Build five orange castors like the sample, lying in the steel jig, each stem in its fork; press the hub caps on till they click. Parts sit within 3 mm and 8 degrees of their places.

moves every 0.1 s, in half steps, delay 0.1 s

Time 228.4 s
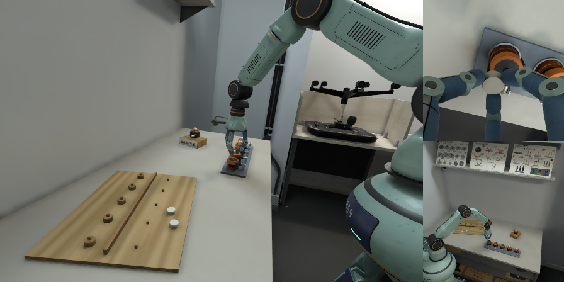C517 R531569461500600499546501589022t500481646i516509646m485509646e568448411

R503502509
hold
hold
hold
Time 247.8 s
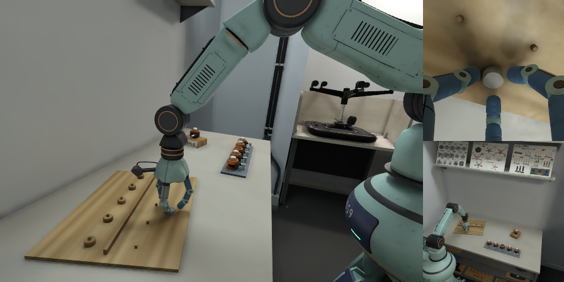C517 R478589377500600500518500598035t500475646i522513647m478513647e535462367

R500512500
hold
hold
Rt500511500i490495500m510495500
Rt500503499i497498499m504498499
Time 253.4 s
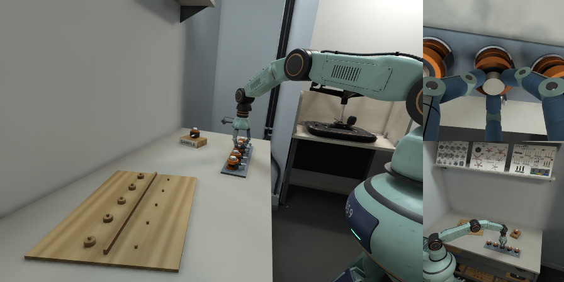C517 R542577506499600501560500580023t500481646i516509647m482510647e577481432

R500496500t500494500i506503500m495503500
R500490500
R502482501i503502500m498501499
R502478501m500500499
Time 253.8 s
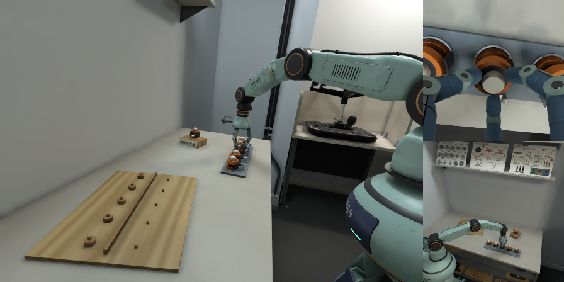C517 R542576506499600501560500580034t500476646i521512647m478513647e577481432

R500486500
R500496500
hold
hold
Rt500512500i490494500m510494500
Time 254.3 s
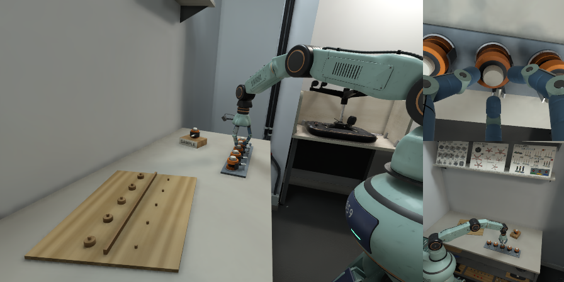C517 R543573506499600501560500580035t500475646i522513646m478513646e577479432

R500502500
R500504500t500511500i490494500m510494500
R500504500m505497500
R500504500t500502499i497498499m503498499
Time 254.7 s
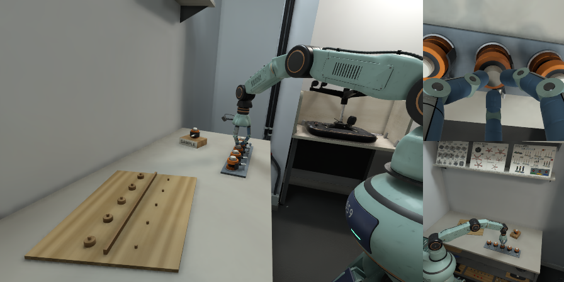C517 R543574506499600501560500580012t500487647i513507647m487507647e577479432

R500506500t500507497i491495495m509495495
R500512500t500500501i499500500m501499500
R501518498t500498501
R501520498
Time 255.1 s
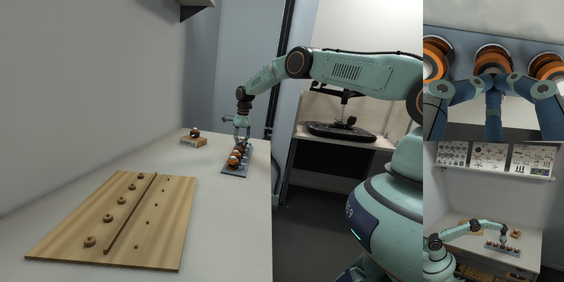C517 R542575506499600501560500580002t500492645i508505645m492505645e577480432

R501526498t500495502i503502502m497502502
R500526500i504502503
Rt500494503m496503503
Ri505503503m495503503
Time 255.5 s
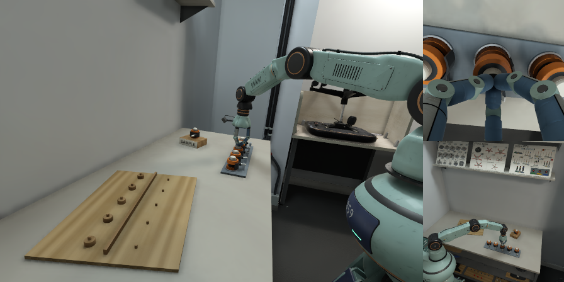C517 R543575506499600501560499580002t500491645i508504645m492504645e577481432

Rt500493504m495503504
R501524498t500485504i512507504m488507504
R501516498t500475503i526515503m475515503
R500504500t500459502i539523501m462523501
R500478500t500455498i550529497m450529498
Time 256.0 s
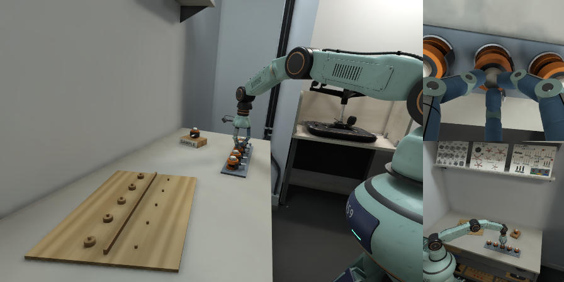C517 R543576506500600501560500580046t500467648i527516648m475514647e577481432

R498444499t500470498i530517497m465520497
R497422491t500487499i512507499m486508499
R491418485t500498501i500500502m500500502
R486426477i497498502m505497502
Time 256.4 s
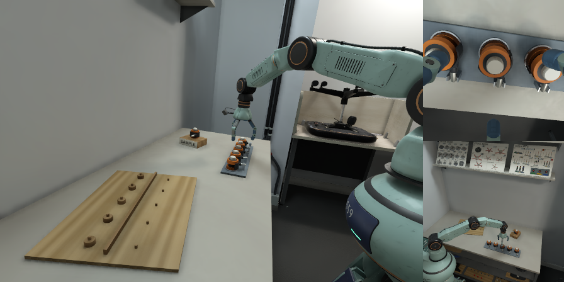C517 R542561504499600501560500580110t500439646i555532646m444532646e577469429

R486442474
R487460480
R493476486
R497490493
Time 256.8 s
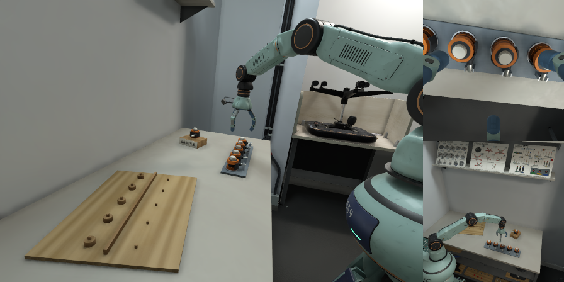C517 R539551499499600501560500580105t500440647i553530647m448530647e577461425

hold
hold
hold
hold
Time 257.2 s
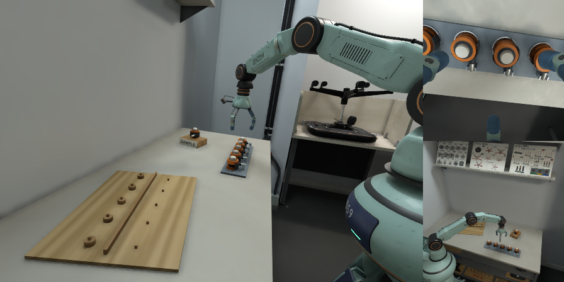C517 R539551499499600501560500580105t500440647i552530647m448530647e577461425

hold
hold
hold
hold
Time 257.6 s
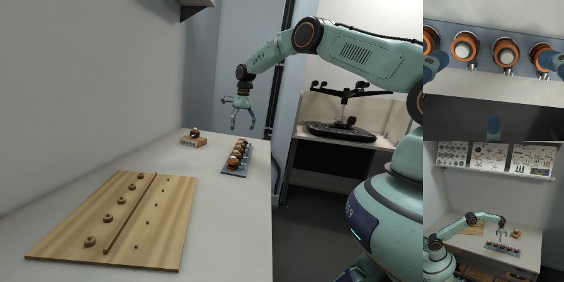C517 R539551499499600501560500580105t500440647i552530647m448530647e577461425

hold
hold
hold
hold
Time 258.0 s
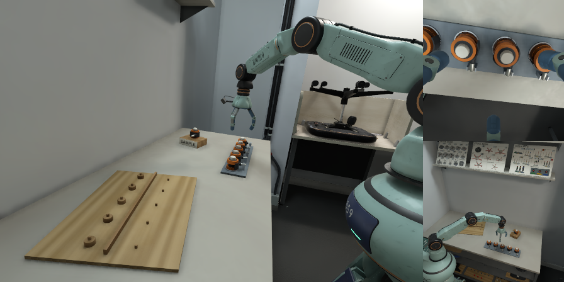C517 R539551499499600501560500580105t500440647i552530647m448530647e577461425

done
